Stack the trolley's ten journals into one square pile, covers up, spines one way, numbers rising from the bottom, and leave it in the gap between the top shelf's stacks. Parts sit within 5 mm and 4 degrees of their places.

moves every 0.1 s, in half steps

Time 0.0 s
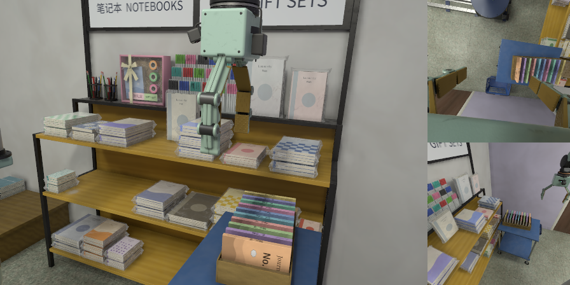C515 R507540395500600500537500593176e410388404

hold
B500499503
B500496512
B500493525
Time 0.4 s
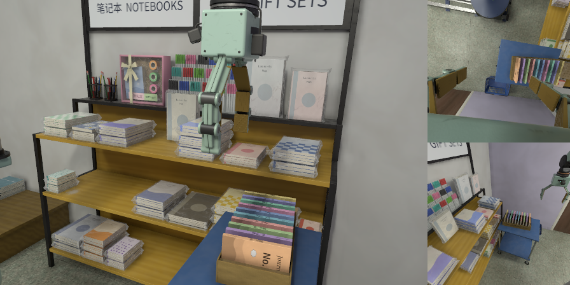C515 R507540398500600500535500594176e410388404

B500489539
B499486550
B499482560
B498479569
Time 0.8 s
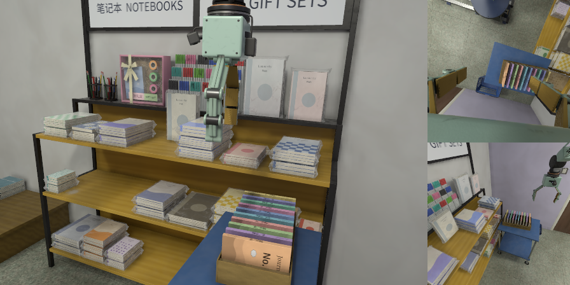C515 R505540421500600500521500598176e409388411

B496478575
B495477579
B494476581
B493476581
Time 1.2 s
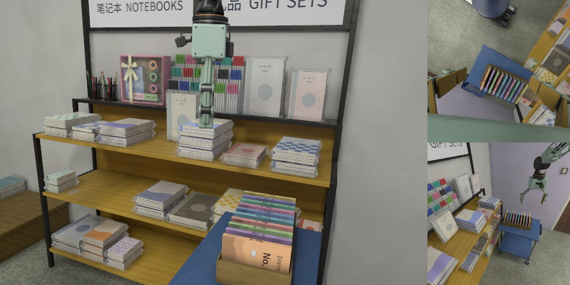C515 R494540453500600499498501600176e402388422

B491478579
B490480575
B491483567
B492485559
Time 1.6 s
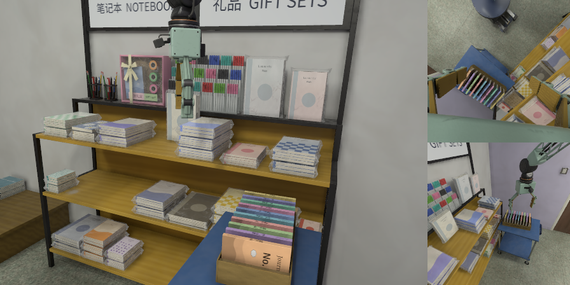C515 R475540480500600499478501598176e392388432

B492489548
B493492537
B496495524
hold
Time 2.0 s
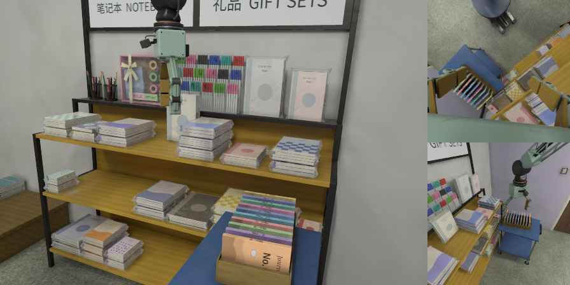C515 R464540492501600499469501595176e385388436

hold
hold
hold
hold
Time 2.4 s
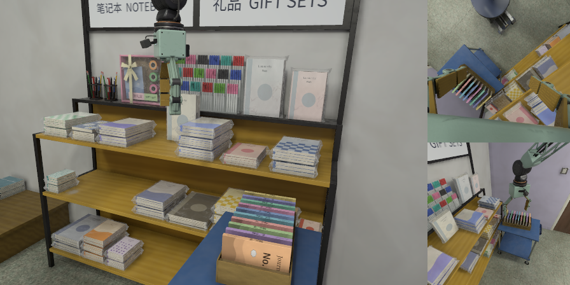C515 R464540491500600500469500595176e385388436

R509506496500502500460
R523514493500506500460
R546526486500512500460
R566538481500518500500
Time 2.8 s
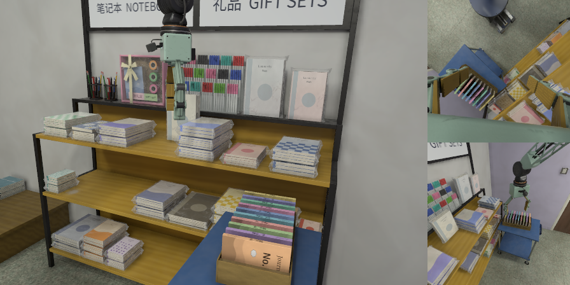C515 R471543489500600500475500597160e389390436

R581548477500520500460
R589552474501522497460
R592554473501522497460
R592554471501524497460
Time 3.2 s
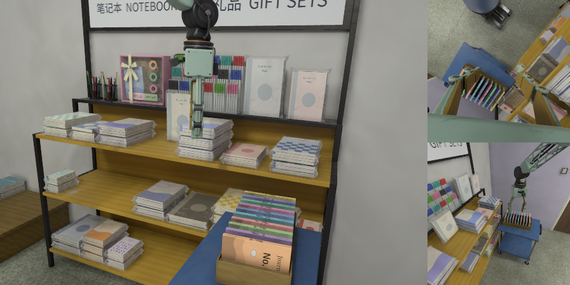C515 R489554484498600500490500600103e404400437

R594556472500522496460
R592556473500522496460
R592556473500520494460
R592560473500520496460
